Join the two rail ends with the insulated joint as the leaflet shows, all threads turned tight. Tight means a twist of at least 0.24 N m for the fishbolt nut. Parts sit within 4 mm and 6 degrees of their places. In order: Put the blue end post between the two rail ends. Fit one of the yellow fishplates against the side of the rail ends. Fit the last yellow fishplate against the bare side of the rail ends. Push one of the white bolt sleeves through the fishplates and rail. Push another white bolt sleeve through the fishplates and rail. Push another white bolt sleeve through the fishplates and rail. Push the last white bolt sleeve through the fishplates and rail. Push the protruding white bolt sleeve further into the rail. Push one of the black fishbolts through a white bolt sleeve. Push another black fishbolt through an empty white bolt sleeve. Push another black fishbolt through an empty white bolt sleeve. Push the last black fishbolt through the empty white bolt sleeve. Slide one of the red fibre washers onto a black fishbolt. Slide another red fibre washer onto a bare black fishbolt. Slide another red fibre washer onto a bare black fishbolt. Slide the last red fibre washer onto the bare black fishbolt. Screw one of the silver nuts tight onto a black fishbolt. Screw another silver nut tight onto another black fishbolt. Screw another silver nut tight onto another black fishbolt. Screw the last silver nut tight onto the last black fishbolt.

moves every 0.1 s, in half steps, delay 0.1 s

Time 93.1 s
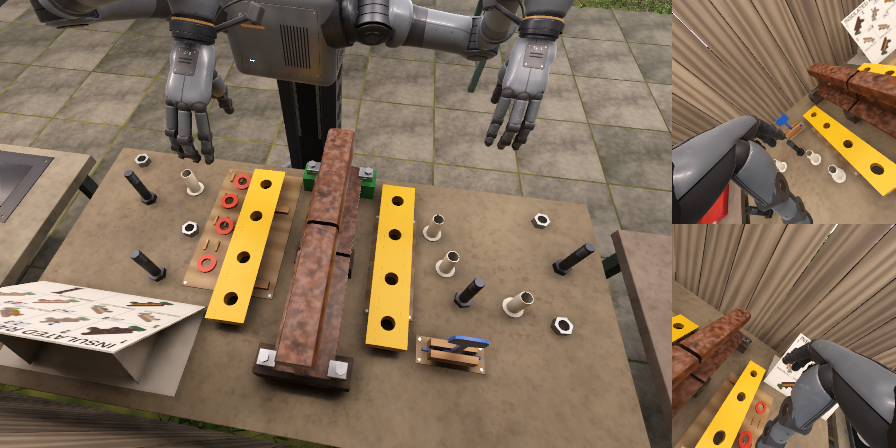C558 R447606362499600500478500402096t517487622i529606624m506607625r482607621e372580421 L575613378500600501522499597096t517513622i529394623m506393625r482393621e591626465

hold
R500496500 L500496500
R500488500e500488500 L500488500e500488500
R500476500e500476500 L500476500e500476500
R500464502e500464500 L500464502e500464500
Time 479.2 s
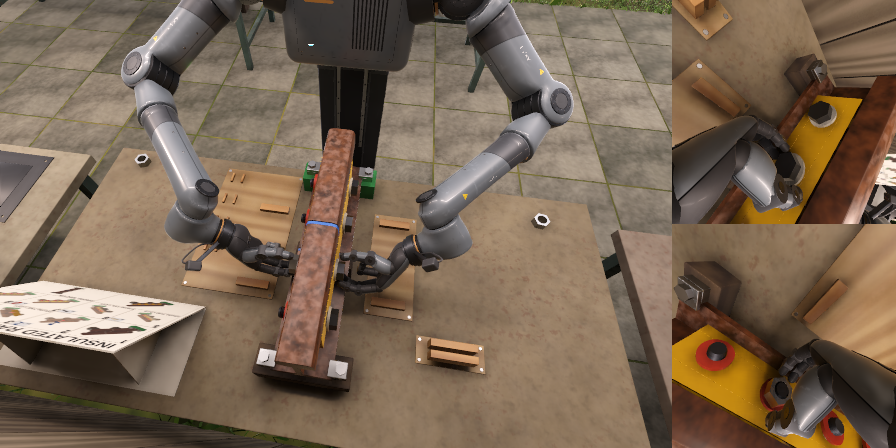C558 R473670330599500484501600507055t516512623i527581625m506584625r487540567e396619418 L504669325401501515505409541050t517487623i527420625m506420623r487460567e608624397

R458500512491494502500m500498499 L530504495510500501500
R457494522481488503500m500495499 L523502498521500497500m500497501
R457490530470484505500m500495500 L511498497534500496500m500509501
R451488537459476506500 L503496495547500493500m500512501
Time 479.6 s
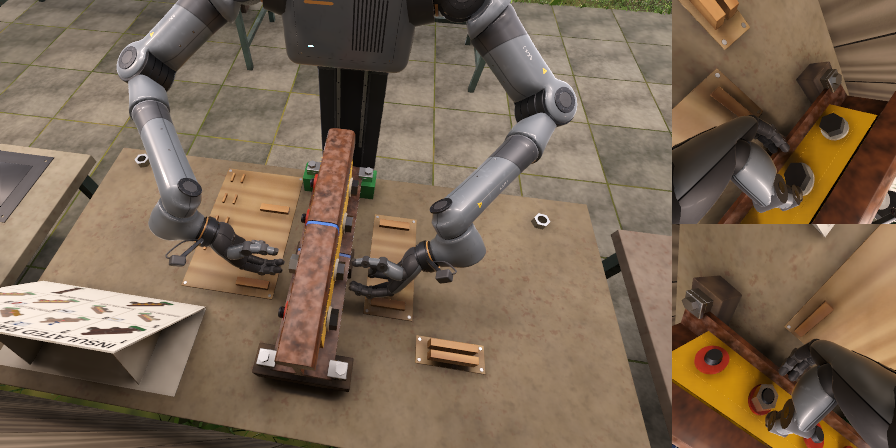C558 R464670333600500490499600497054t516512623i527581625m506584624r487540567e393618422 L510670323401500515504405530057t517487623i527420625m506408624r487460567e609623397

R442486541450470508500 L504498491556500492500
R437484546446468509500 L506498485558502492500m500505500
R436484550444468508500e474480553 L505498479556502492500
R438482550444468508500 L504496460545500493500
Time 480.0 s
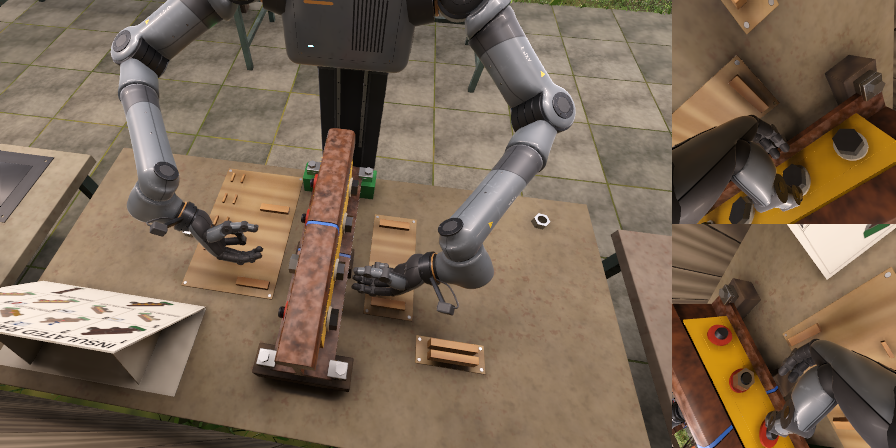C558 R452667343599506510498592461054t516512623i527581625m506582625r487540567e388616433 L511670321401500515499400490051t517487623i527420625m506419625r487460567e604620389

R438482548444466508500 L501498438533500494500
R438482548446466509500 L499500423517500496500
R438482548446466509500 L498500417506500500500
R438482550444466508500 L496500427
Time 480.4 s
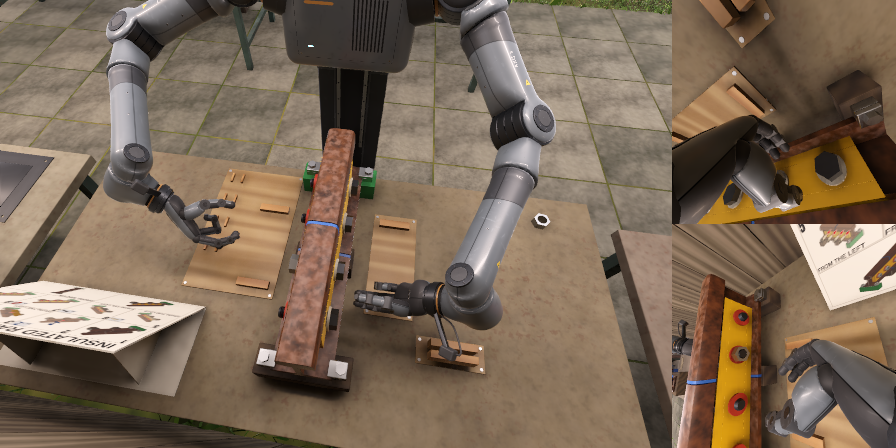C558 R436663355592524530508565425053t516512623i527581625m506582625r487540567e383611447 L511669305401499516496405470051t517487624i527420625m506419625r487460567e583616373

R437482552444466508500 L493502447
R437482554446468511500 L487506472
R436484556448468511500 L482510489
R433490559451470514500 L489508495
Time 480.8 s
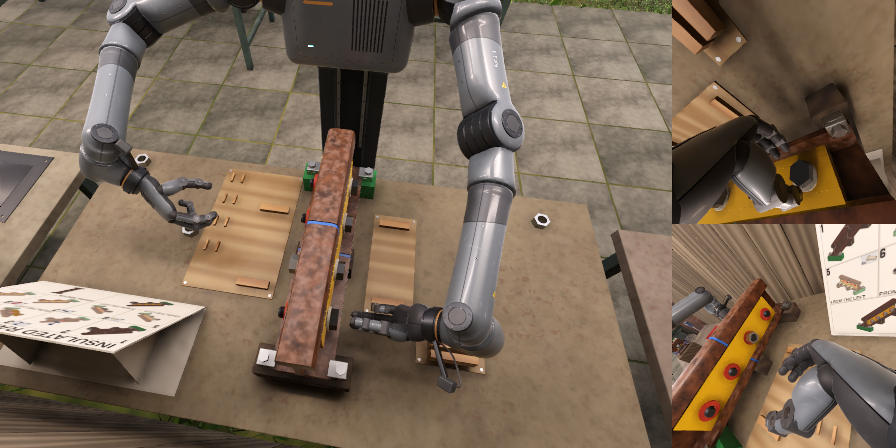C558 R424661365583542536522536409053t516512623i527581625m506582625r487540567e382609455 L509670298401499516496405470051t517487624i527420625m506420625r487460567e569612367

R429496560454474517500e498478549
R426502564460478521500e499474551
R423506567463480524500e502472556
R423514569468486527500
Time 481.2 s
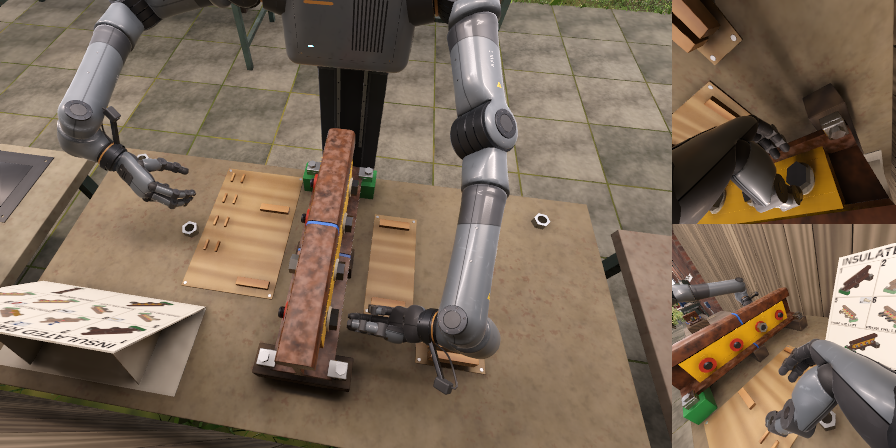C558 R407661378570564533535510407053t516512623i527581625m506582625r487540567e382605466 L508670297401500515496405470051t517487624i527420625m506420625r487460567e565611367

R423520569474492529500
R421526569480496530500 L500500500
R421530569483502533500
R421534569487506534500e522482561
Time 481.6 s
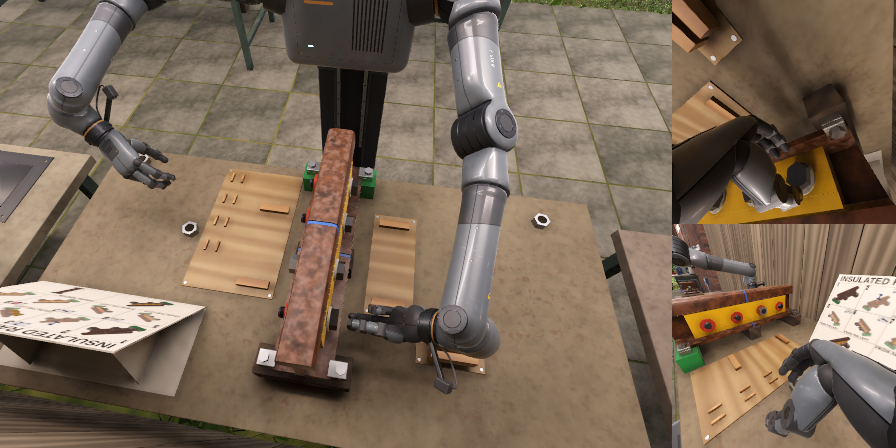C558 R390666393552582522538500408053t516512623i527581625m506582625r487540567e384600479 L508670297401500515496405470051t517487624i527420625m506420625r487460567e566611367

R423536569489508534500e523482557
R423538569489510534500e525490554
R421540569489510534500
R421538569489510534500
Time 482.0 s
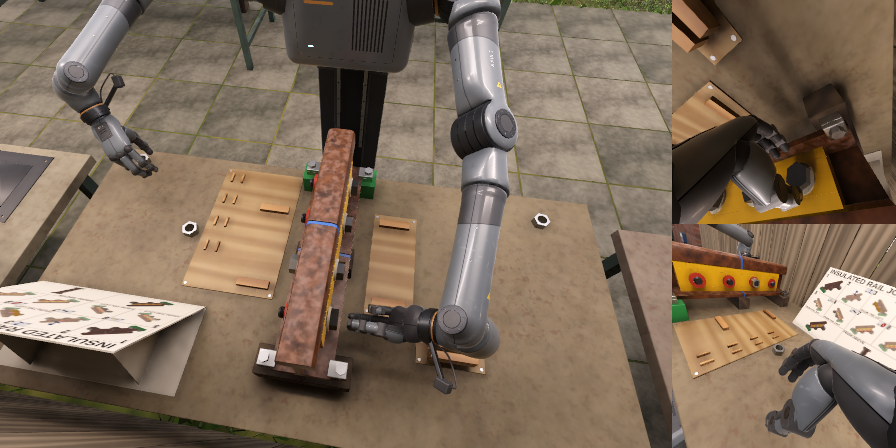C558 R372674408531595511532501405053t516512623i527581625m506582625r487540567e389597492 L508671297401500515496405470051t517487624i527420625m506420625r487460567e566611367

R423538567490510532500
R429536560490510531500e527506534
R439530553493508527500e522504526
R457522539495506521500
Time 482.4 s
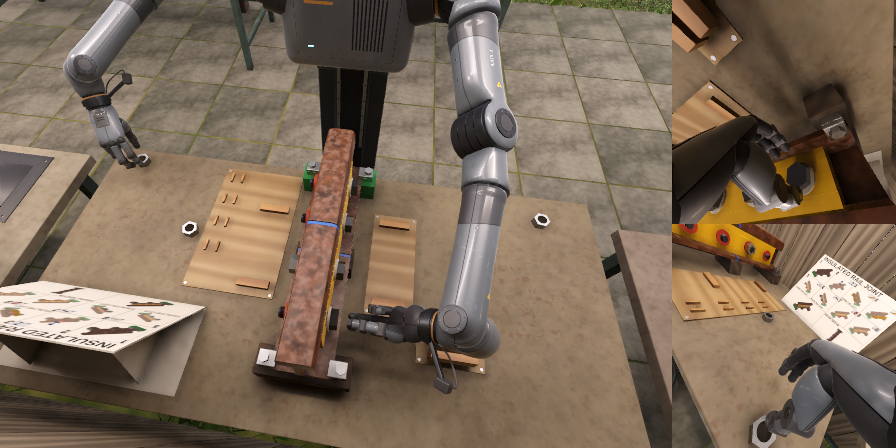C558 R355682421509600502525500403053t516512623i527581625m506582625r487540567e396599501 L508670297401500515496405470051t517487624i527420625m506420625r487460567e566611367

R474514522497504514500 L500500500
R487506509
hold
R500500500
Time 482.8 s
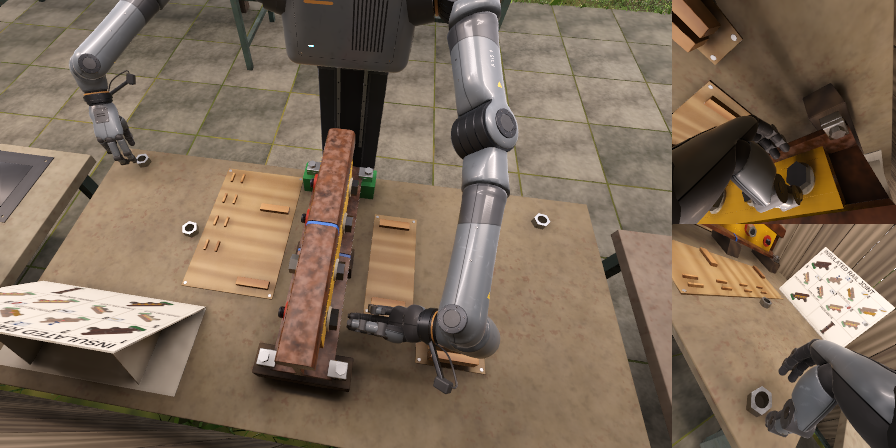C558 R350685426500600500522500403053t516512623i527581625m506582625r487540567e399601504 L508670297401500515496405470051t517487624i527420625m506420625r487460567e566611367

hold
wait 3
L501498502
hold
hold
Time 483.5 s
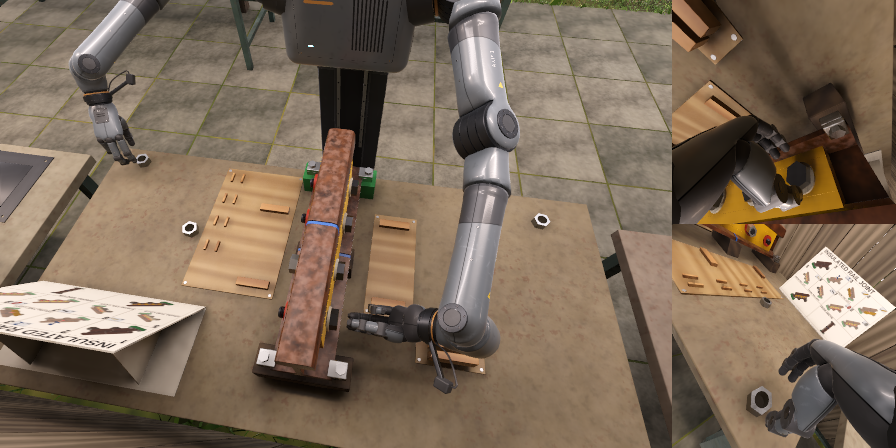C558 R350685426500600500523500403053t516512623i527581625m506582625r487540567e399601504 L508670297401500515496405470051t517487624i527420625m506420625r487460567e567612367

L500500500
hold
R501506502500502500500t501505500i500495500m500495500 L496500499t500499500i500501500m500501500
R505514505 L489502501496500499500t500493500i500503500m500503500r500500499
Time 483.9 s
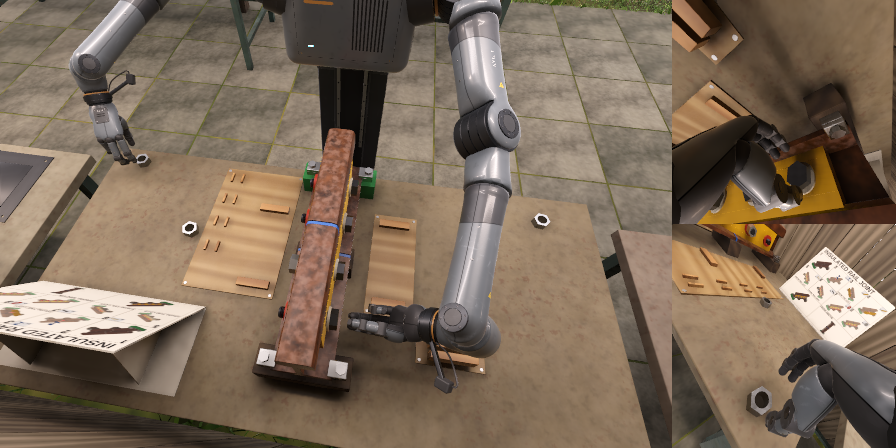C558 R350685426500600500522500403053t516512623i527581625m506582625r487540567e399601504 L508670297401500515496405470051t517487624i527420625m506420625r487460567e567612367

R506528510t501505500i500495500m500495500 L481502503494500500500t500498500i500501500m500501500r500500499
R508540510500502502500t500504500i500495500m500495500 L474504506494500500500t500493499i500504499m500504499r500500498
R510542509i500495500m500495500 L472502503496500501500t500502500i500499500m500500499r500500501
R509534504t500503500i500495500m500495500 L477500502i500499500m500499500r500500501
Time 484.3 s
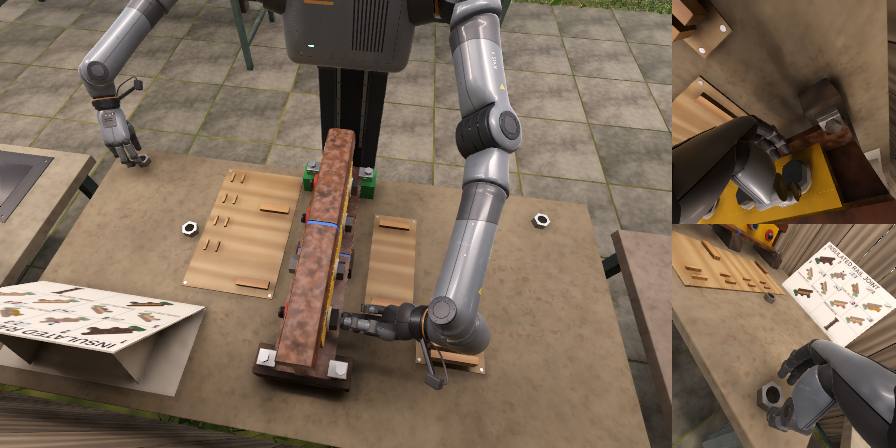C558 R352691427500600500521500402041t517518623i526575625m506575625r487540567e400603504 L503671298401500515496404474043t517482623i526423624m506422624r487460565e569613368

R506520501t500503500i500496500m500495500 L485500502498500500500m500499501
Rt500503500i500495500m500495500
R502502500t500504500i500495500m500495500
Rt500499500i500501500m500499500 Lm500499500
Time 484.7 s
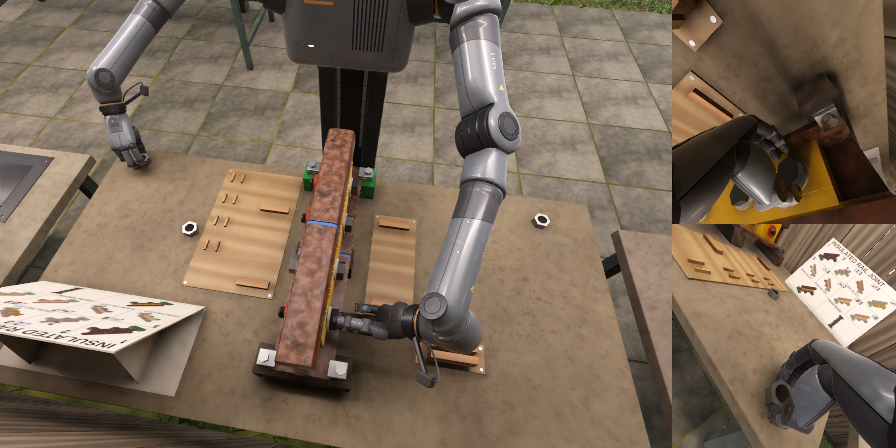C558 R353695428500600500521500402034t517520623i526570625m506570625r487540567e401606504 L501671298401501515495403475046t517484624i526421625m506422625r487460567e569614369

Rt501512498i500496499m500495498r500500499
Rt502524494i499490497m500490495r500500497 Lm500498500
R500496500t503533490i499485496m500485494
R500486500t503531490r500500497
R500474500t503531490i499483495m500484494r500500497e497482505
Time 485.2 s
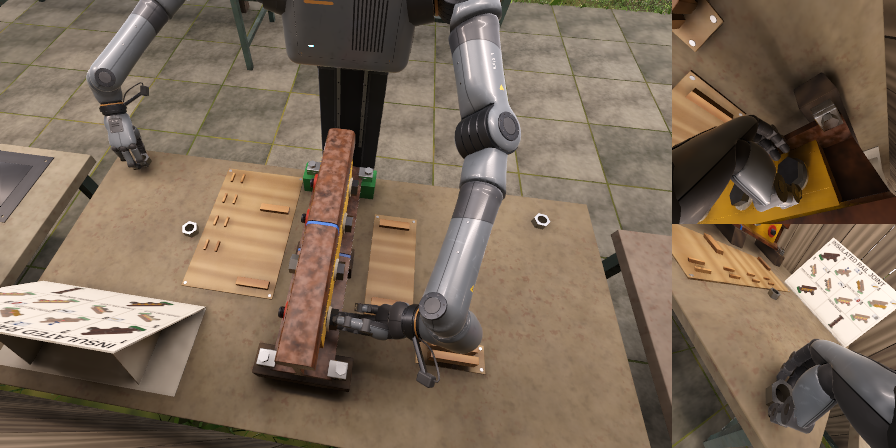C558 R353695428500600500521500402030t517522623i526569624m506569624r487540564e401605505 L501671298401501515495403475046t517485624i526421625m506423624r487460567e569614369

R500462500r500500497e503482511 Lm500497500
R500460500r500500497e509494513
R500468500e508502508 Lm500497501
R500480500r500500497e507504506 Lm500497501
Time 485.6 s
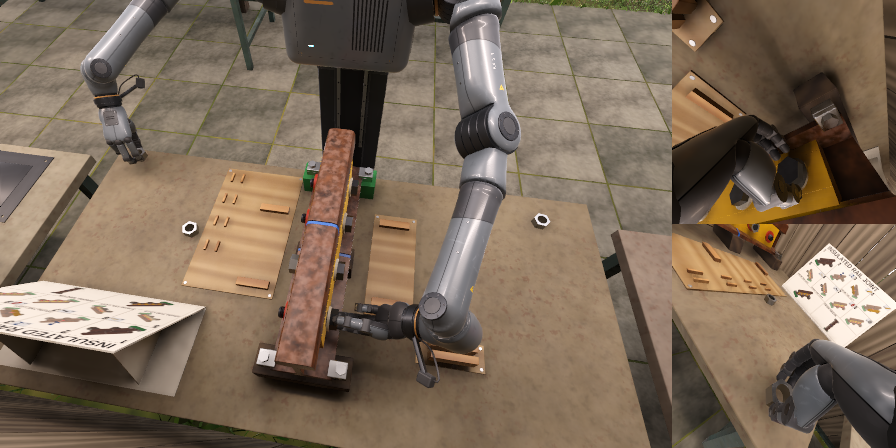C558 R353688428499600500521500402030t516522623i525569624m506569624r487540561e402603506 L501671298401501516495403475047t517485624i526421625m506422624r487460567e569614369

hold
hold
Rr500501498
hold
hold
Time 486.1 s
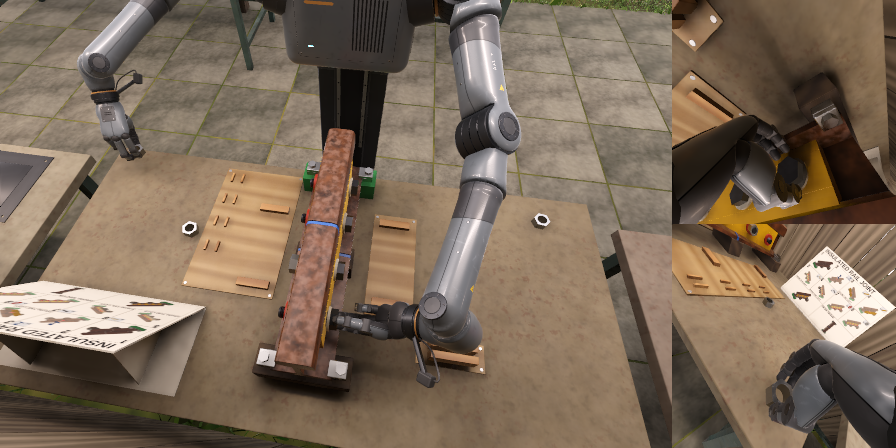C558 R353686428500600500521500402030t516522623i525569624m506569624r487541557e403603507 L501671298401501516495403475047t517485624i526421625m506422625r487460567e569614369

Rr500502499 Lm500497500
R498500500
hold
Lm500496501
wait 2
R506496491499502496500 L496502501t500495500i500505500m500504500
R516490479500504492500e503512497 L494502500m500505500
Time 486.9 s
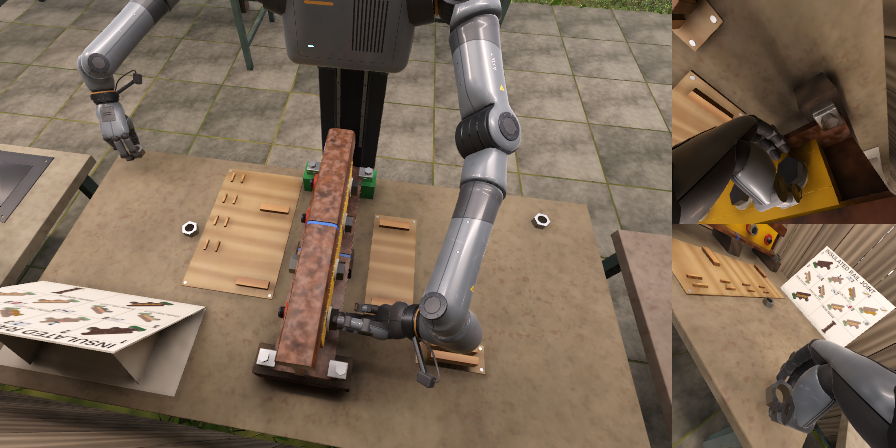C558 R352686428500600500521500402030t516522623i525569624m506569624r486543556e403604507 L501671298401501516495403475047t517485624i526421625m506422625r487460567e569614369

R528480462502510486500e503518495 L489502501t500495500m500505500
R541472446503514480500 L490500499t500496500i500505500m500505500
R552466433504518474500 L496500501t500501500i500505500m500505500
R559462422505520472500 Lm500505500
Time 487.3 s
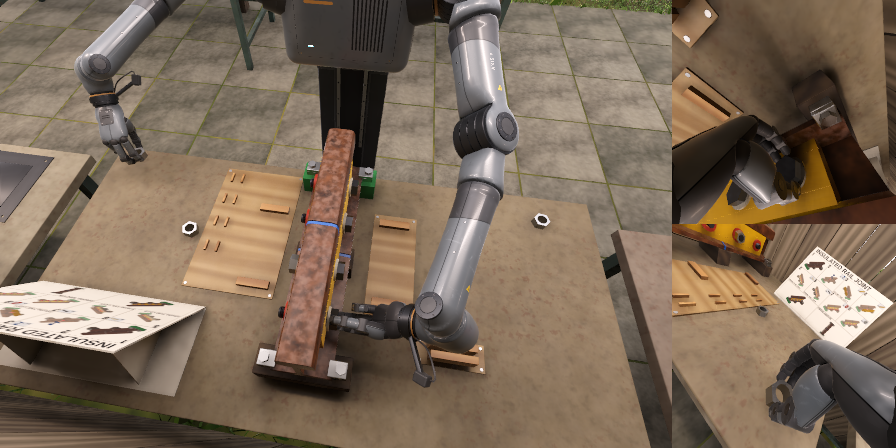C558 R358682420510600501514499401030t516522623i525568624m506569624r486543556e402606506 L499671298401501516495403475037t517481624i526426625m506428625r487460567e568614368

R562460419505520470500 L500502500i500505500m500505500
R564460419505520470500 Li500505500m500506500
R561460421504520468500 Li500505500m500500499
R561460423504520468500e472490466 Lt501487498i500504499m500505498r500500499
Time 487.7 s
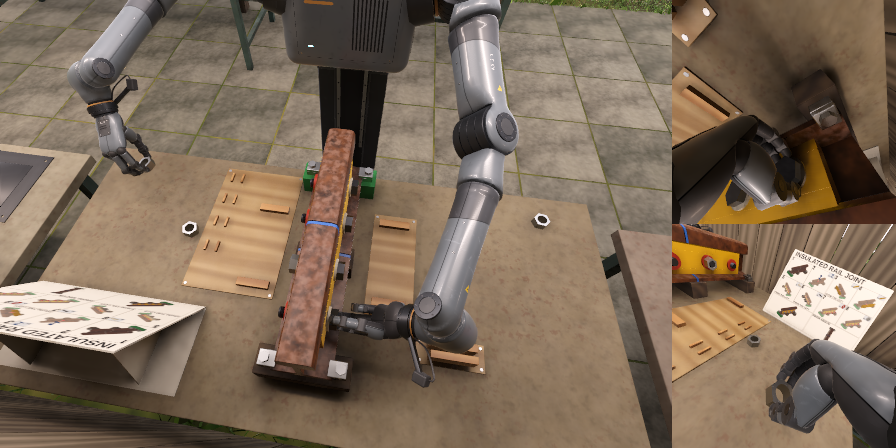C558 R374673401533594502498503400030t516522623i525568624m506569624r486543556e396604499 L499671298401501515495403475034t517483624i525432625m506433625r487460567e568614369

R563462421504520470500e472490464 Lt502474494i499509497m500511495r500500497
R563464421504520470500 Lt503466489i499514495m500516493
R564468419502518469500 Lt503468490i499515495m500517493r500500497
R564472417500516469500 Lt504468490i499516495m500519493r500500497
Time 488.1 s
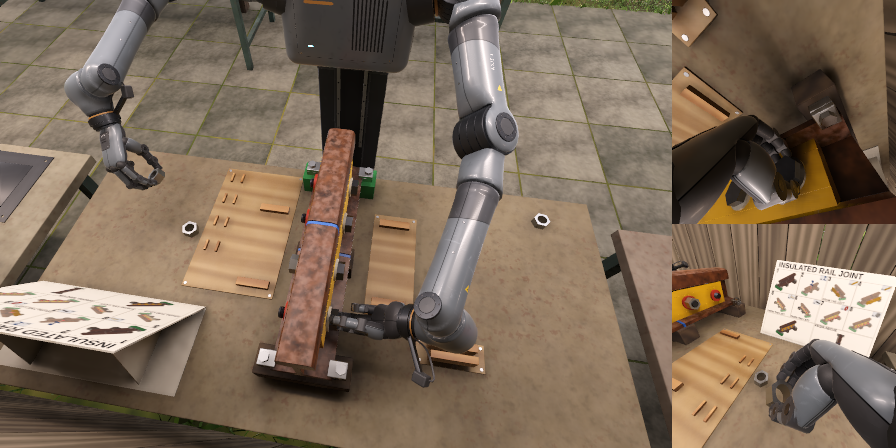C558 R388664384554584498484508402030t516522623i525568624m506569624r486543556e390603490 L499671298401501515495403475031t516479623i525432624m506431625r487460564e568614368

R566478418496512468500 Lt504468490r500500497
R567484416491510469500 Lm500519492r500500497
R567492416489506468500
R565496413488504468500 Lr500499497
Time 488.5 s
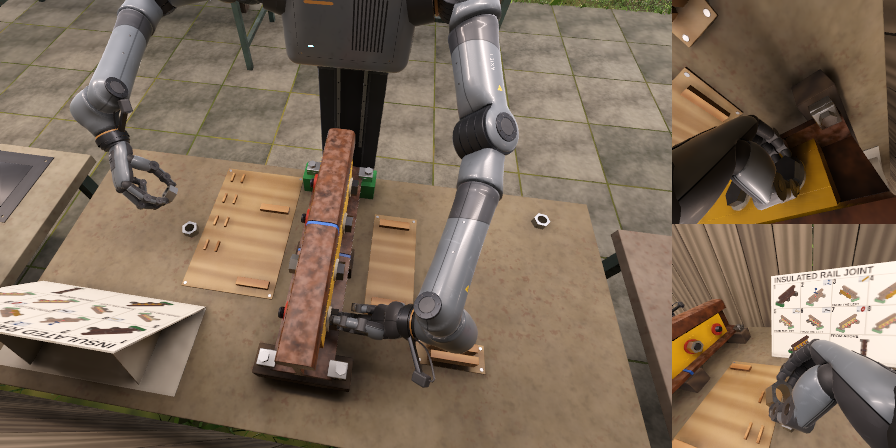C558 R403660365571570491479509403030t516522623i525568624m506569624r486543556e387610479 L499671298401501516495403475031t516479623i525432624m506432625r487460560e568614368

R565502413485502469500t505531490
R565510415483500471500
R565516415478496472500 Lr500499498
R565520413476494473500
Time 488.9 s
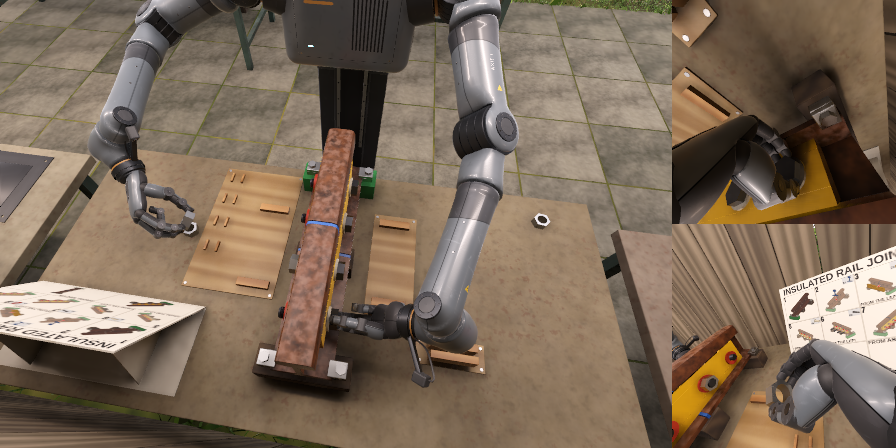C558 R418661346585550485480503402030t517522623i525568624m506568624r486543556e392625464 L499671298401501516495403475031t516479623i525432624m506432625r487459558e568614368

R567524414474494473500
R567524416474494473500
R565524415476494471500
R565524413476494473500
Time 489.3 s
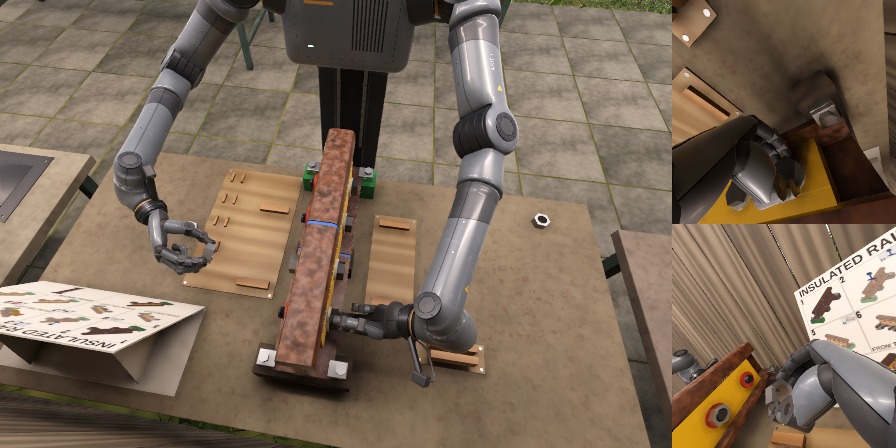C558 R431664330593532482485490402030t517522623i525568624m506568624r486543556e402638449 L499671298401501516495403475031t516479623i525432624m506432625r487458557e568614368

R565524415476494473500
R561524421477494476500
R554520435483496479500
R548518450487498484500
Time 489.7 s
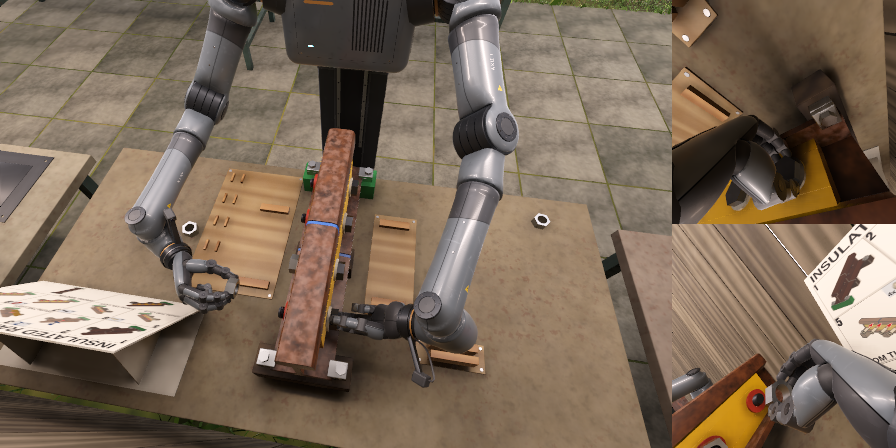C558 R445668312598509484487476404030t517522623i525568624m506568624r486543556e419644424 L499671298401501516495403475031t516479623i525432624m506432625r487458557e568614368

R538514471494498492500
R530510487
R515506498500500500500
hold
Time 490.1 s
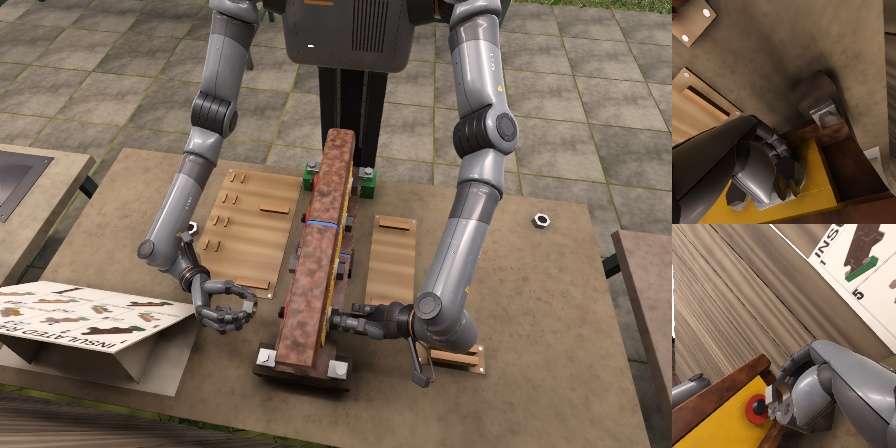C558 R454671305599501486487471405030t517522623i525568624m506568624r486543556e427639410 L499671298401501516495403475031t516479623i525432624m506432625r487458557e568614368

R498500500t503532489m500485495
hold
hold
R513498499500502502500
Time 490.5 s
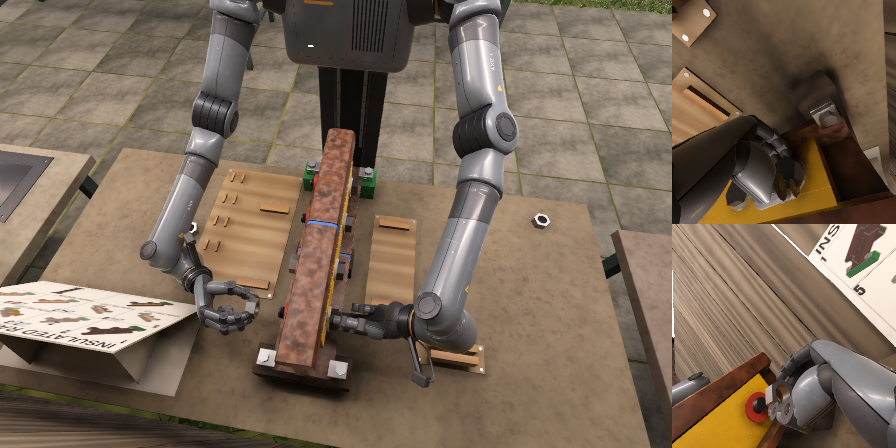C558 R455671305599500486487471405030t517522623i525568624m506569625r486543556e428639410 L499671298401501516495403475031t516479623i525432624m506432625r487458557e568614368

R528498497
R540498496
R543498494501502502500e510510511
R538498495e506510508
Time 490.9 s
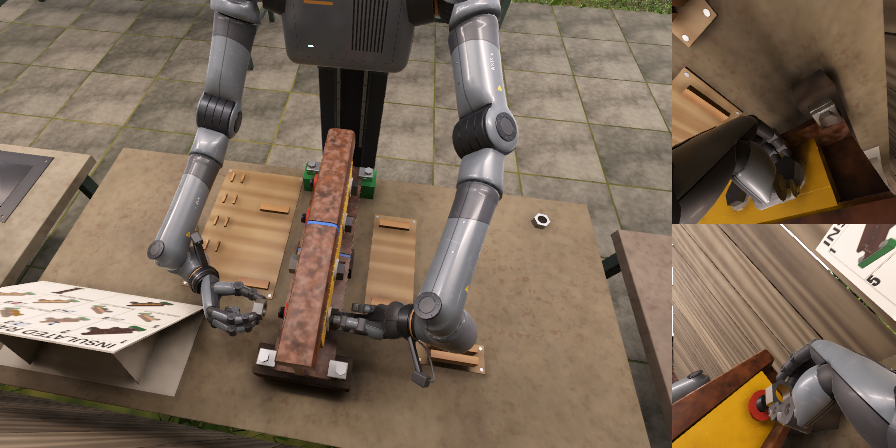C558 R460671304599501485486471405030t516522623i525569624m506569625r486543556e430641412 L499671298401501516495403475031t516479623i525432624m506432625r487458557e568614368

R530500497500500500500
R523500498
R517500496 Lt505468490r500499500
R513500499
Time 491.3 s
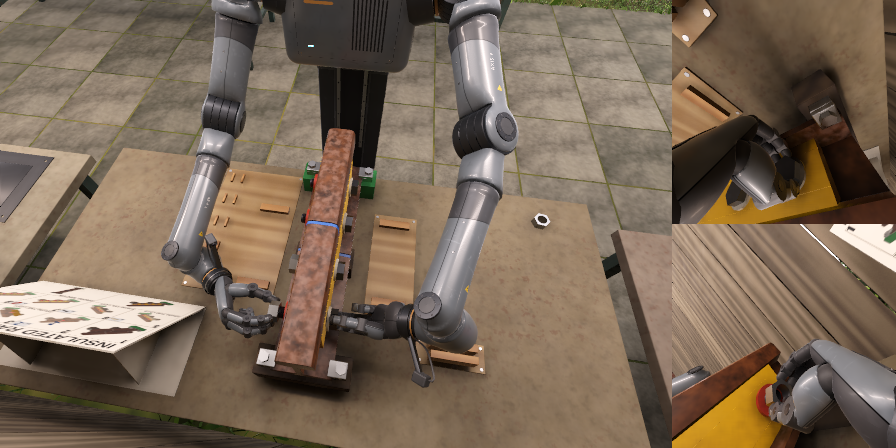C558 R467671303599502485486471405030t516522623i525569624m506569625r486543556e432642412 L499671298401501516495403475031t516479623i525432624m506432625r487458557e568614368

R510500501
R506500500
hold
hold
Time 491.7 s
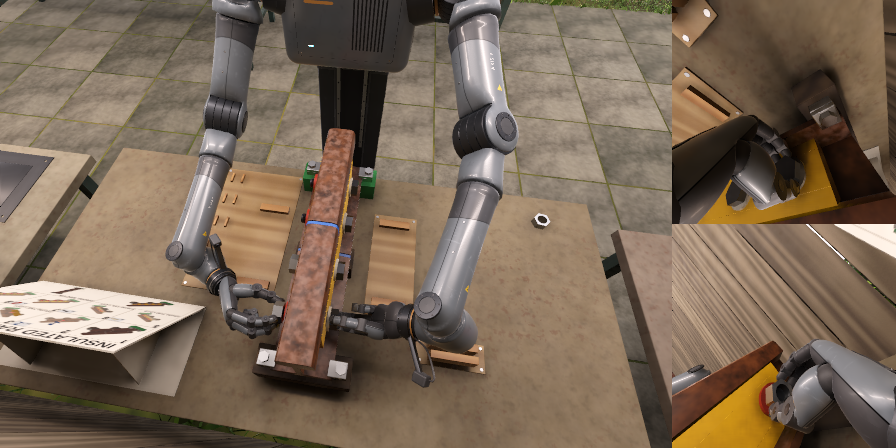C558 R469670303599502485486471405030t516523623i525569624m506569625r486543556e432642412 L499671298401501516495403475031t517479623i525432624m506432625r486457556e568614368

R504500499528500495500 L500498500474500506500
R504500499558500490500 L499498498446500509500e586528536
R506500501573502488500 L500498500429500513500
R506500500580502487500e414472521 L498498500422500513500
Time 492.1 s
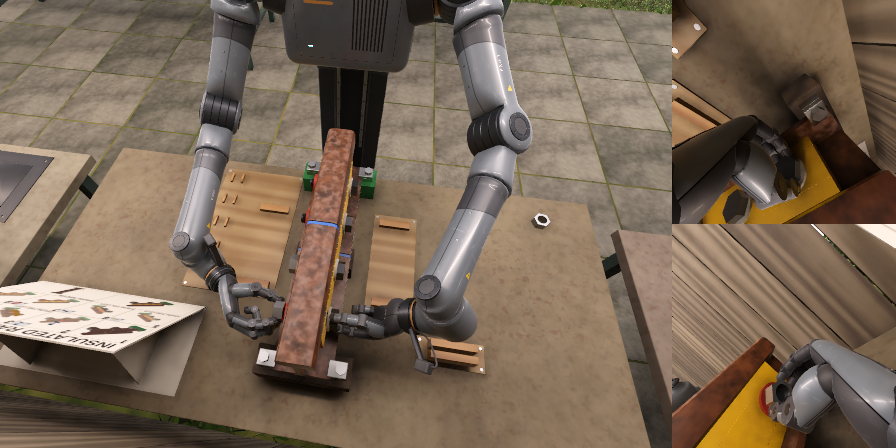C558 R469671303599502485485505401030t516522623i525568624m506569625r486543556e425644419 L499671298401501516500400507031t518479623i525432624m506432625r486457556e581619374

R506500500582502486500e403442494 L496498499418500514500
R502500499584502484500 L494498500418500514500
R502500500589500483500t506531490m500484494 L494498500414500515500
R504500501593500484500 L496498501409500516500
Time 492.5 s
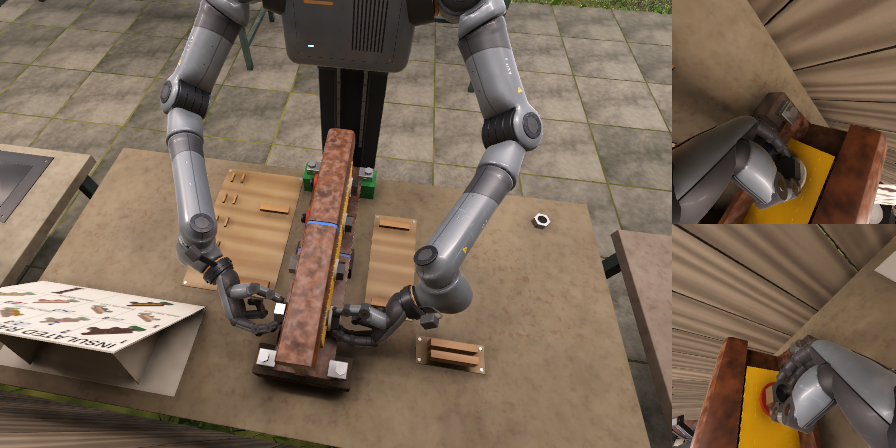C558 R469671303599501485487556418030t516522623i525568624m506569625r486543556e410634417 L500671298401501516508418556031t518479623i525432624m506432625r486457556e589626382

R504500499592500486500 L495498503409500516500
R502500499590500486500 L495500503412500515500
R502498499588500485500 L495502503416500516500e414566544
R502500499586498487500 L497504505418500514500
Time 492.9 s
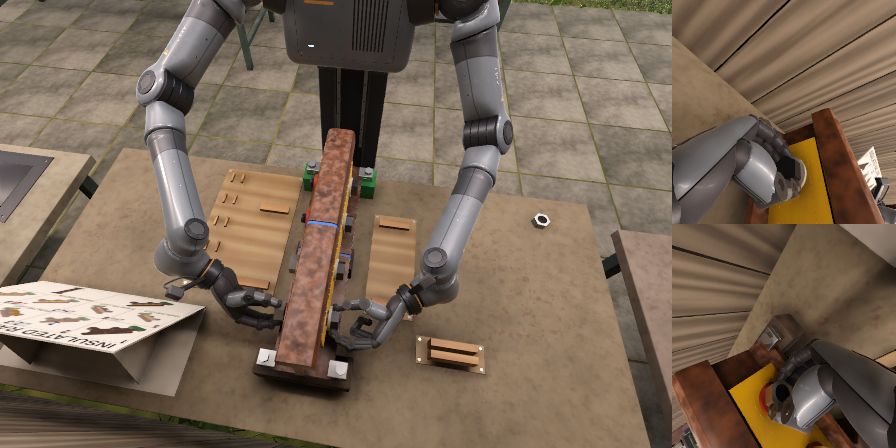C558 R469671303599500484496598479030t517522623i525568624m506568625r486543556e409619403 L499670298401501515514478597031t518479623i525432624m506432625r486457556e579642396

R502500499575498488500 L497504503427500512500
R503500497563498489500 L497504503439502511500
R502500499550500492500 L497506505452502510500
R504498501528500495500 L497506505472502505500t501468490e478484474
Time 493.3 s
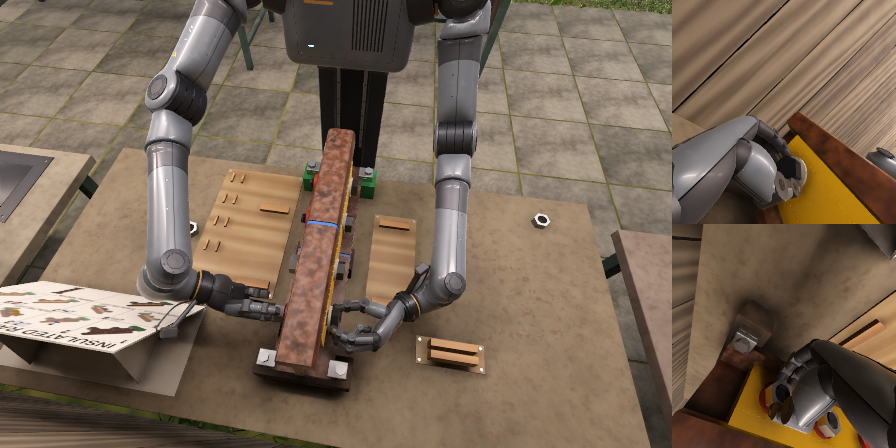C558 R469671303599500485503597522030t517522623i525568624m506568625r486543556e419614392 L499670298401501514514521597031t519479624i525432624m506432625r486457556e568644395

L497504503491502502500
R502498499502498499500
hold
hold
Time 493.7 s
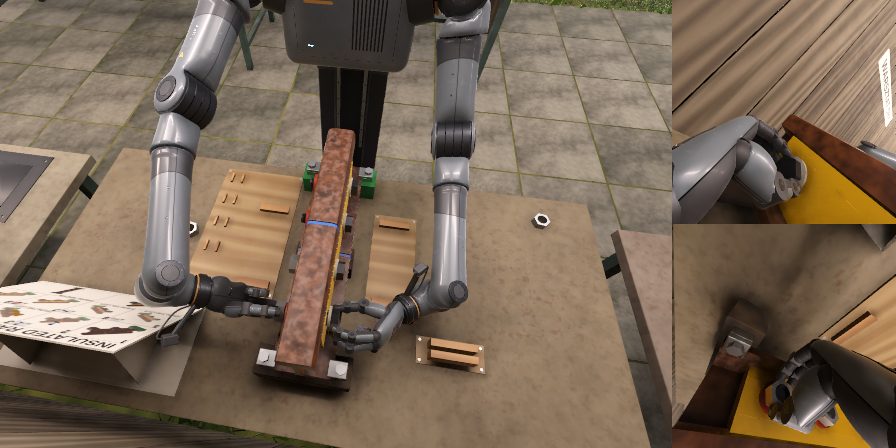C558 R469671303599501485504595531030t517522623i525568624m506568625r486543556e427611387 L499670298401500514514529595031t518479624i525432624m506432625r486457556e565642392

hold
R502500500496500499500t502521495i499490498m500490497 L497506503502502500500t500478495i499510498m500513495
Rt500505499i500497499m500497499 L497506503506502500500t500495499i500502499m500503499
R502500499494500499500t500499500i500501500m500501500 L497504503506502500500t500501500i500499500m500499500
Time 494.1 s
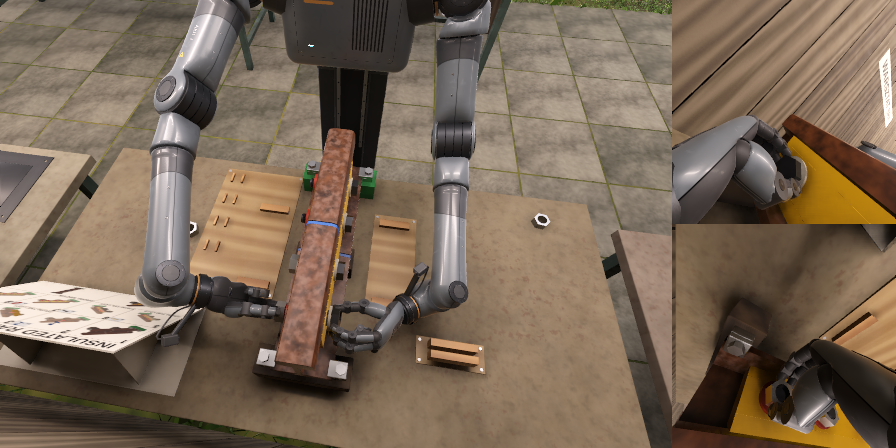C558 R469671303599501485504596529031t517522623i525569625m506568625r486543556e426611388 L499670298401500514514528595031t518479624i525432625m506432625r486457556e565642392

R502498499489500501500t500499500i500501500m500502500 L497504503511502499500t500502500i500499500m500499500
R498498500470500505500t500499500i500502500m500502500 L502504500533502494500t500502500i500499500m500498500
R492498500446500509500t500498500i500502500m500502500 L506500500558500492500t500502500i500498500m500497500
R491498504431500511500t500494500i501507500m500507500r500499503 L506496501573500490500t500506500i501493500m500492500r500501502e579492514
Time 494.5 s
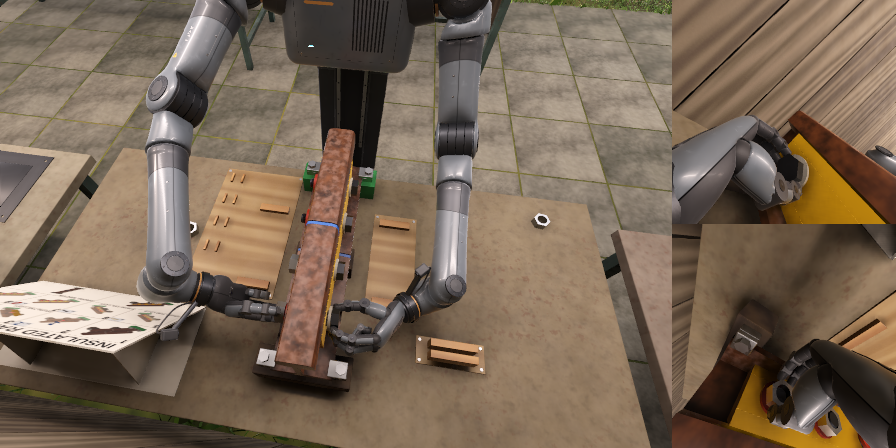C558 R468672303599501486500600508036t517519623i526571625m506571625r486543556e416615395 L500670298401500515515504599036t518482624i526430625m506429625r486457556e572644396

R493496504425502512500t500494500i501507500m500507500r500499505 L506496501579500489500t499505500i501493500m500492499r500501505e595464485
R494498500418502512500t500497500r500499505 L504500499583500488500t499503500r500501505
R496500499416500514500r500499505 L503502497588500487500t499499500i500497500r500501505
R498500500412500513500t500501500r500499505e491548558 L500502498593498484500r500501505
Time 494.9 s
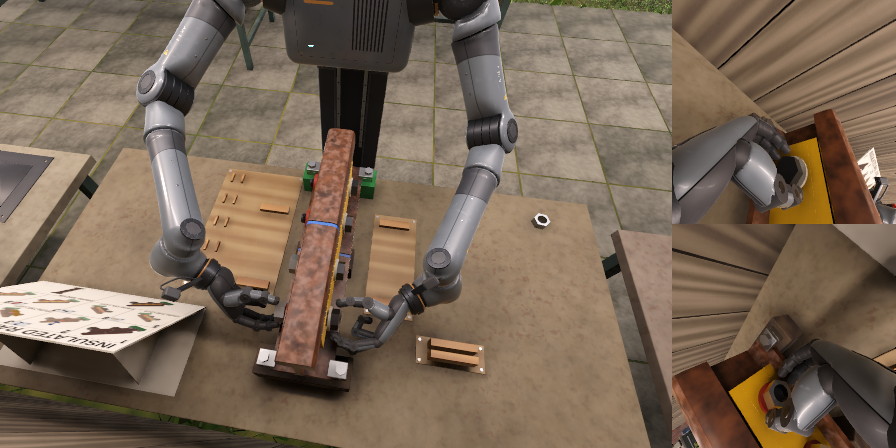C558 R468671303599501486492587451047t517514623i526578625m506578625r487542562e406623409 L501670298401500516514446583048t517486624i526423625m506422624r487458562e589634390

R498498501406502513500r500499505 L502502499599498484500r500501504
R498498501403502515500t500501500e556590556 L502500500603500485500r500501503
R500500500408502514500e598598546 L498502501599500484500
R500506500414502513500e618582522 L496502501593500484500m500500501
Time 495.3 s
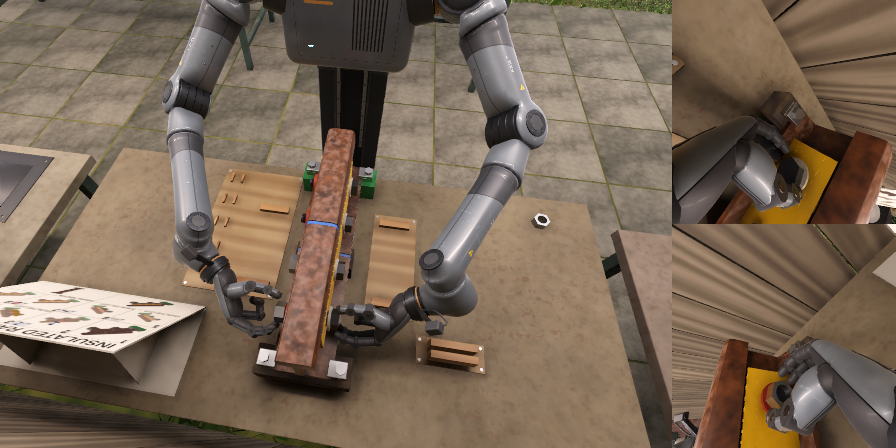C558 R468670303599501486487543411047t517515623i526578625m506578625r487541566e411635418 L501671298401500515505406534047t517485624i526422625m506422624r487460566e589623381

R502508500423502511500 L496502501583500488500r500500501
R504506501433502510500 L496500501572500492500
R504500501457500506500 L493498504545502495500
R501500502483500502500 L493498504517502498500
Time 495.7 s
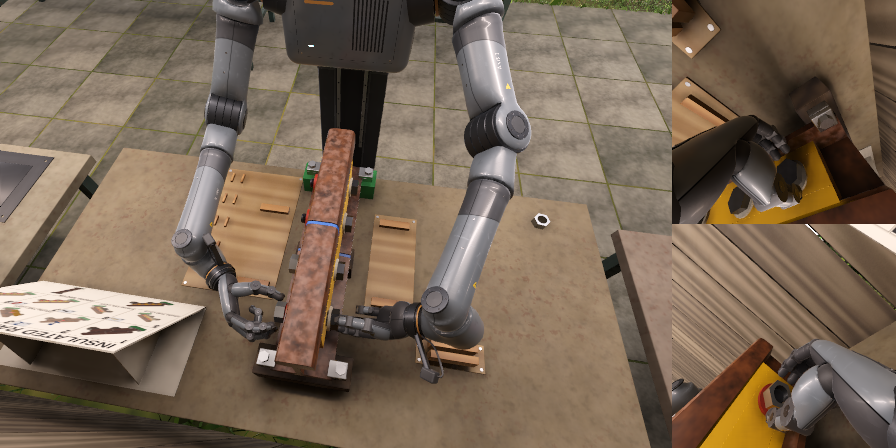C558 R468671303599501484484490402046t517515623i526578625m506578625r487541566e431646419 L501671298401500514496402478047t517485624i526422625m506422625r487460567e573614369

L497500505
Lm500499499
hold
R500500498
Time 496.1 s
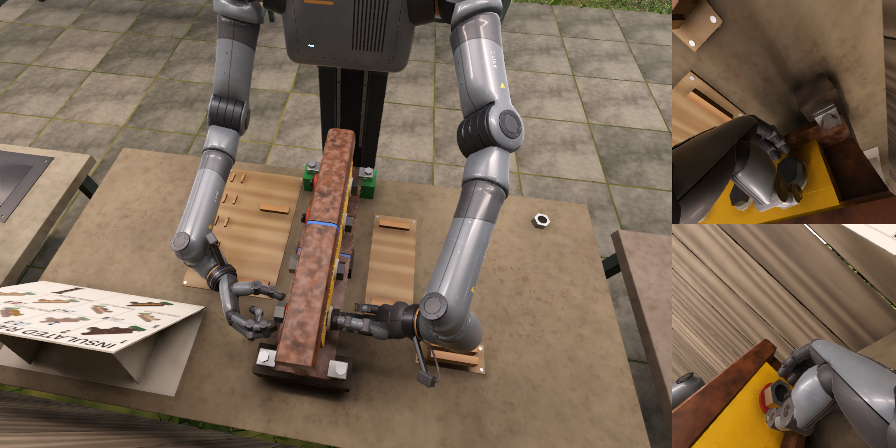C558 R469670303599500484484487402046t517515623i526578625m506578625r487541566e433645417 L501671298401501515496403475046t517485624i526422625m506423624r487460567e569613368

L498500500m500498500
Rt500505500i500495500m500495500 Lt500495500i500505500m500503501
R502500500504500499500 L496500501498500501500m500504501
R502500500506500500500m500495500 L496500501496500501500t500495500i500505500
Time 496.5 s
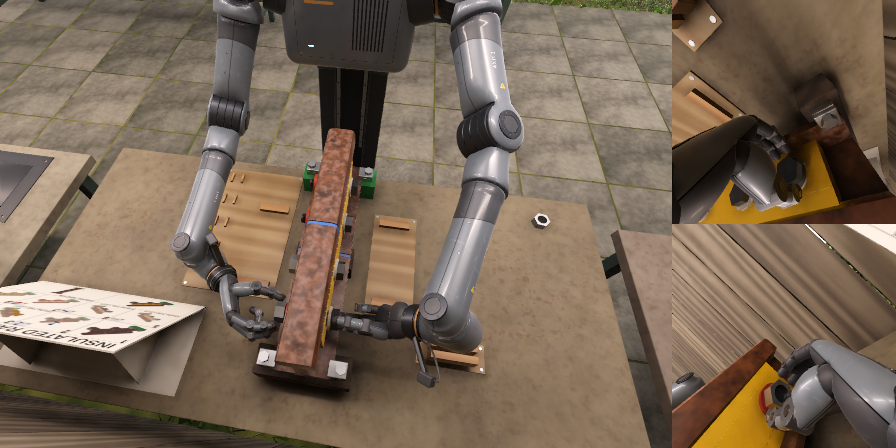C558 R469670303599500484484487402042t517517623i526576625m506576625r487541566e433645417 L501671298401500515496403475043t517483624i526424625m506424624r487460567e569613368

R502500500506500500500t500504500i500495500m500494500 L496500501494500500500t500496500i500505500m500505500
R504500501504500499500t500504500m500495500 L496500501494500500500t500496500i500505500m500505500
R504500501504500499500t500499500i500495500m500499500 L498500501493500502500t500501500i500505500m500505500
R502500499506500500500i500495500 L498500500493500502500i500501500m500505500
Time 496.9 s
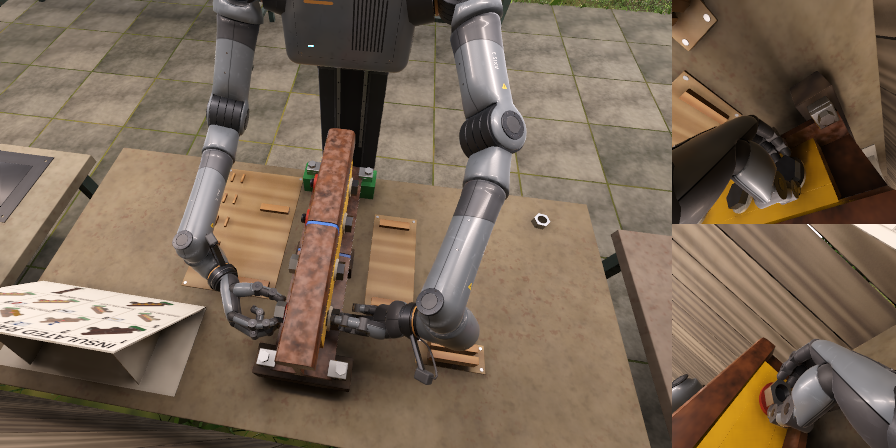C558 R469671303599500484484492402034t517520624i526570625m506571625r487541566e432646418 L500671298401500515496402480034t517480624i526430625m506430625r487460567e571614369

R502500500506500500500 L498500501494500500500t500495499i500502499m500502499
R502500500506500500500t501512498i500497499m500494498r500500499 L498498501494500500500t501481496i499507498m500506497r500500498
R501500502506500500500t502524495i500493498m500489496r500500497 L500498502494500500500t502469491i499513496m500512495r500500497
R500500500517500496500t501518496i500495498m500492497 L500500500481500503500t503466489i499516496m500515494
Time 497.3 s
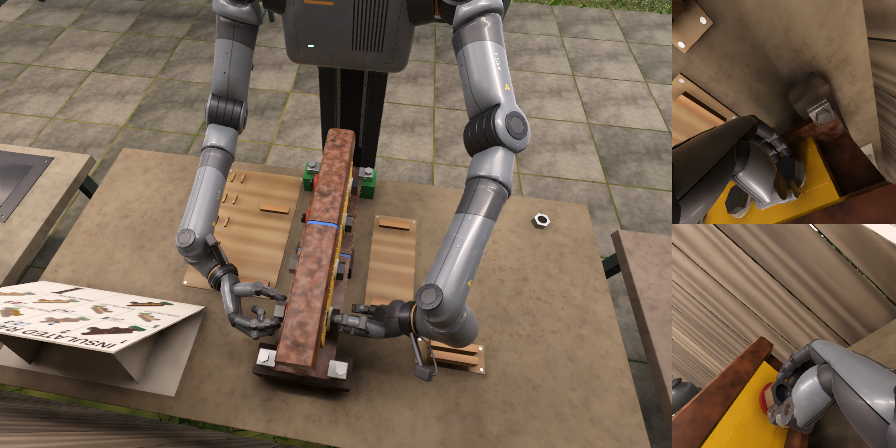C558 R470671303599501484484496401032t517521623i525568625m506570624r487541566e431646419 L500671298401500516497401484032t517479623i526431624m506431624r487460566e573615370

R500498500541500492500t502517496i499492498m500491497r500500497 L500500498455500507500m500516494r500500497
R500498500565498490500t503520495i499490497m500490497r500500497e429476511 L500500498431500511500r500500497
R500498498578500487500t503521494i499489497m500489496 L502500499418500512500
R500500498584500486500t504524494i499488497m500488496r500500497 L500500500412500515500r500500497
